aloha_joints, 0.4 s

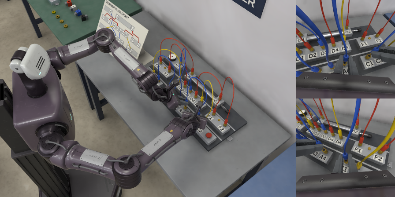R joints 98 40 -109 76 -30 17 87, 710 -125 105, 48 57 -67, 76 -65 0, 12. L joints 101 6 -106 76 -61 -31 156, 677 -30 107, 74 0 -67, -1 -100 -1, 12. Torso joints 640. Base. Camera 302 -838 1333, 14 58 -80, 96 -28 -4
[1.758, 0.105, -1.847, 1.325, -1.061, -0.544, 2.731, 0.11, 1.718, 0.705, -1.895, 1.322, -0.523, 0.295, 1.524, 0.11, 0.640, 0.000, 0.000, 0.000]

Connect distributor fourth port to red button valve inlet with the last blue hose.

[1.757, 0.113, -1.848, 1.332, -1.058, -0.546, 2.729, 0.00, 1.717, 0.703, -1.895, 1.320, -0.524, 0.294, 1.524, 0.00, 0.640, 0.000, 0.000, 0.000]
